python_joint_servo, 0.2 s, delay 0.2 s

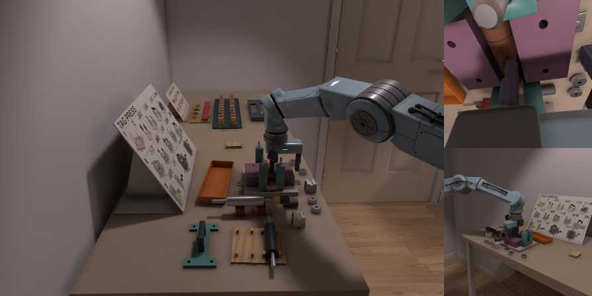R joints -4 73 -19 38 -5 82 3, 779 -24 62, 2 -1 -100, -58 -82 -1, 64. Torso joints 580. Base. Camera 127 605 529, 76 -51 -41, -57 -82 -3
arm.servo_j([-0.063, 1.276, -0.328, 0.662, -0.086, 1.438, 0.055])
arm.gripper.move(0.064)
torso.move(0.580)
base.move(0.000, 0.000, 0.000)

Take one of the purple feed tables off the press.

arm.servo_j([-0.061, 1.264, -0.323, 0.697, -0.076, 1.408, 0.056])
arm.gripper.move(0.025)
